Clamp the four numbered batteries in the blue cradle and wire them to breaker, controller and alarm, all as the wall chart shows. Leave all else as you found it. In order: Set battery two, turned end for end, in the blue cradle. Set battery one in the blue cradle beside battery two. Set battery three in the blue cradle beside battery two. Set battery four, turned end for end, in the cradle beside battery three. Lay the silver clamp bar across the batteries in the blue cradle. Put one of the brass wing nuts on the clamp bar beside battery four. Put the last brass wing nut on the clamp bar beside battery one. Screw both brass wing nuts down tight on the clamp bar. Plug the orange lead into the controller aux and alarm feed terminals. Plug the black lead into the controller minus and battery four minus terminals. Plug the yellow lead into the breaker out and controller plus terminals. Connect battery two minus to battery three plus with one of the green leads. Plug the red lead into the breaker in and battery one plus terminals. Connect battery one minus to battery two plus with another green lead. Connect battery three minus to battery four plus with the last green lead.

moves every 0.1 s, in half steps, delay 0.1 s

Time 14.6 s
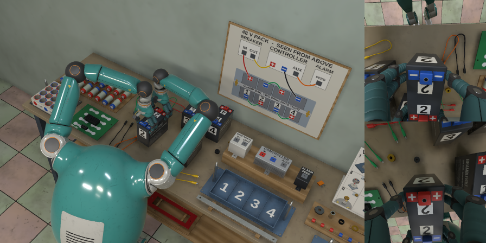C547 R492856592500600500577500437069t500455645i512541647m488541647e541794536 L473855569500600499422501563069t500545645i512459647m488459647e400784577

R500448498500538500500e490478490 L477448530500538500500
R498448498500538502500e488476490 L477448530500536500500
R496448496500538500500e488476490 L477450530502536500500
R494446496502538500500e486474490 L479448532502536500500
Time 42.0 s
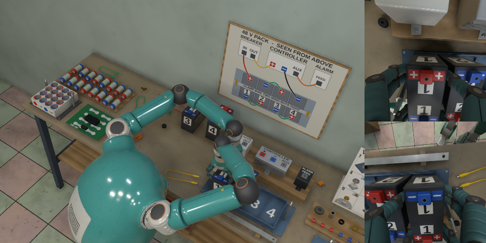C547 R562873506508600496416509554069t500455645i512541647m488542647e570792438 L577872529509600497584491446069t500546645i512459647m488459647e514812578

R494486498 L496486500
hold
hold
hold
hold
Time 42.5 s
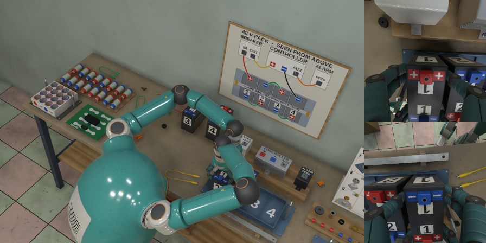C547 R562873506508600496416508554069t500456645i512541647m488542647e570793438 L577872529508600497584491446069t500545645i512459647m488459647e514812578

hold
R492504500t500524496i500481497m500481497 L494502500t500476496i500519497m500519497
R490508502t500499500i500499500m500499500 L492506502t500501500i500501500m500501500
R490508502t500499500i500502500m500502500 L490508502t500501500i500499500m500499500
R492508502t500499500i500504500m500504500 L490506502t500502500i500497500m500497500
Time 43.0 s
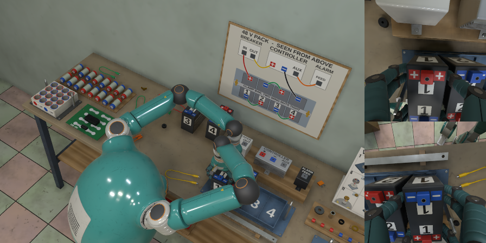C547 R561873506508600497417509554072t500452645i512541647m488541647e570792438 L577872529509600497584491446072t500548645i512459647m488459647e514812578

R492504500t500499500i500505500m500505500 L492500502t500502500i500495500m500495500
R490498500t500498500i500507500m500507500 L492494502t500503500i500492500m500492500
R492494500t500498501 L494492500
R496494498t500500501 L498490498t500501501
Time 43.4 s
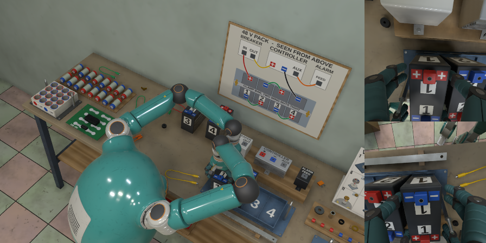C547 R560873507508600496416509554082t500448645i512547647m488547647e569792439 L576871530509600497584491446082t500553645i512454647m488453647e513812579

R500492496 L500490496
R502492496 L502490496
R502494496t500501500 L504492496
R502494496 L504492496t500501500
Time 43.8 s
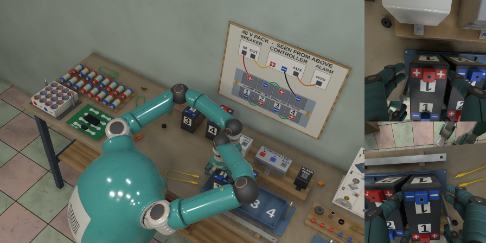C547 R561872506507600496416508554083t500449646i512549647m488549647e569792438 L576870529508600497584492446083t500551646i512451647m488451647e513812579

R504494496 L504492496t500502499
R504494496 L504492496
R502488496 L502486498
R500480498500500500500 L502480498500500500500
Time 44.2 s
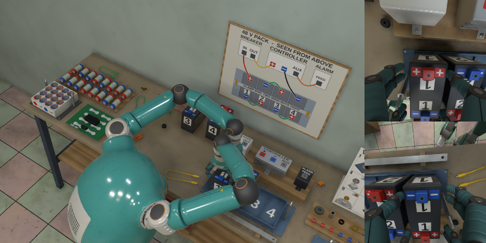C547 R561871506508600496416508554083t500449646i512549647m488549647e569792437 L577869529508600497584492446083t500551646i512451647m488451647e514811578

R500468498502500504500 L500468500502500504500t500503500
R500460498504500508500 L500460500504500508500t500499500
R500452500504500510500 L502454500504500510500
R500454500504500508500 L502456500504500510500
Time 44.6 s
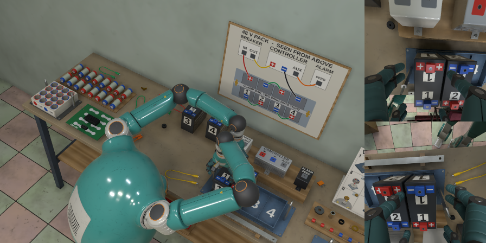C547 R561864505504600498416504554083t500449646i512549647m488549647e569791434 L577862529504600499584496446084t500553645i512451647m488451647e514808575

R500472500 L500474500
R500490500502500502500 L498490500
R500500500 L500498502500500502500
hold
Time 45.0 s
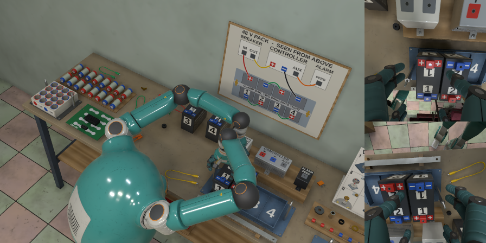C547 R561859505500600500416500554083t500449646i512549647m488549647e568790432 L577857529501600500584499446083t500551645i512451647m488451647e515806571

hold
hold
L498500500
R498500512500502500500t500492500i500509500m500509500 L498500510502502498500t500508500i500491500m500491500
R497500530502504498500t500490500i500510500m500510500 L501500528504504496500t500509500i500490500m500490500
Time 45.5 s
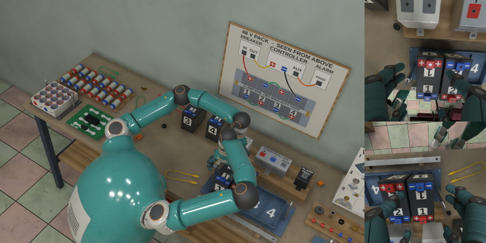C547 R561859505500600500416500554083t500449646i512549647m488549647e568790432 L577857529500600500584500446083t500551645i512451647m488451647e515806571

R493500552504508496500i500509500 L499502550504506496500m500491500
R491500574506510496500e489490564 L497502568506510498500t500504500
R490502584506510496500 L497502578506512498500
R488502586506512496500 L497502580506512496500
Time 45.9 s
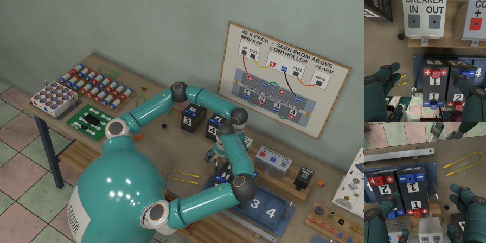C547 R560859516502600503419500559102t500440646i512559647m488559647e567789441 L576857539503600503581500442101t500560645i512442647m488441647e512806577

R488502586506512496500 L497502580506510496500
R490502588506510494500 L497502580504510496500
R490502586506510494500 L497502580504512496500
R490502586506512496500 L497502580506512496500
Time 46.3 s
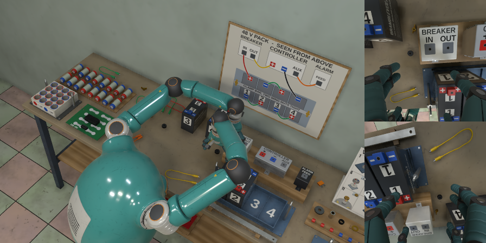C547 R558860535506600506424501565103t500439646i512559647m488559647e563790459 L576858556506600507576500435102t500561645i512441647m488441647e506807586

R490502586506512496500 L497502580506512496500
R490502586506510494500 L497502578506510496500e471498529
R489502578506510494500 L497500570504510496500
R491500562506508494500 L499500556504508494500
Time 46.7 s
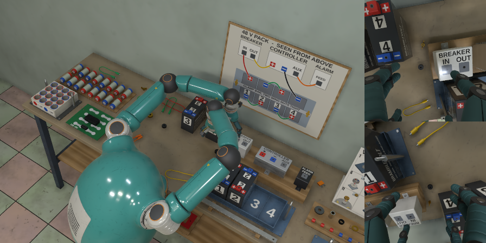C547 R556860555510599509430501572103t500439646i512559647m488559647e556793476 L575859574510599510570500429102t500561645i512441647m488441647e500808593

R497500538506504496500 L499502536504504496500
R500500516504502498500 L500500514
R500500502
hold
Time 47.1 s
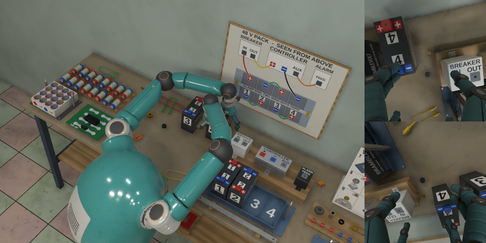C547 R554861564513598511433500575103t500439646i512559647m488559647e551795483 L575859583513599512567500426102t500561645i512441647m488441647e496809597

hold
B502502505
B507508518
B513517535
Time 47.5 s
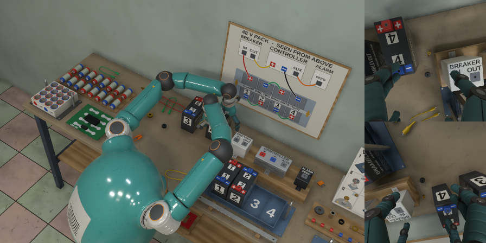C547 R554860564513598512433500574103t500439646i512559647m488559647e551795484 L575858583513598512568500427102t500561645i512441647m488441647e496809597

B518524550
B521528559
B522529560
B519526553
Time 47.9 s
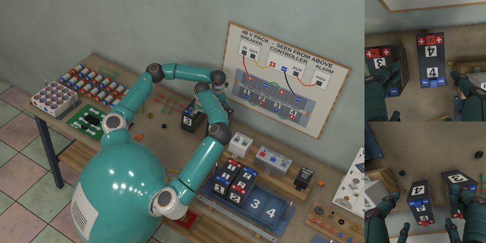C547 R543861589511598513423500564103t500439646i512559647m488559647e551795508 L561859610511598513577500437102t500561645i512441647m488441647e481809613

B514519540
B508510522
hold
hold
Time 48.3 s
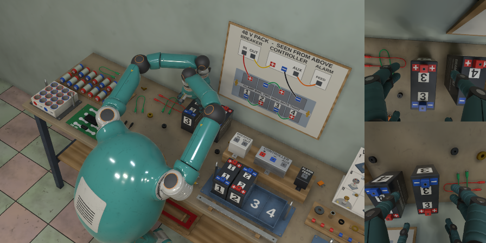C547 R529861610510599514416501554103t500439646i512559647m488559647e548795531 L545859634509599514585499447102t500561645i512441647m488441647e465809626

hold
hold
hold
hold
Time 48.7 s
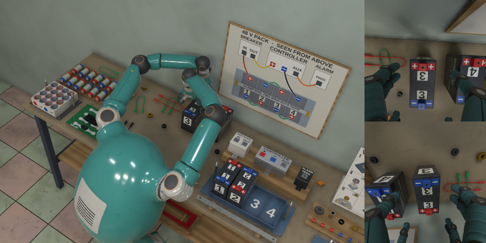C547 R530860609510598515416500554103t500439646i512559647m488559647e549795530 L546858632509598515585500447102t500561645i512441647m488441647e466808625

hold
R498516502t500505500i500497500m500497500 L498516500t500494500i500503500m500504500
R496534504500498500500t500506500i500496500m500496500 L494534504500498500500i500504500
R496544504498496500500 L492544506m500504500
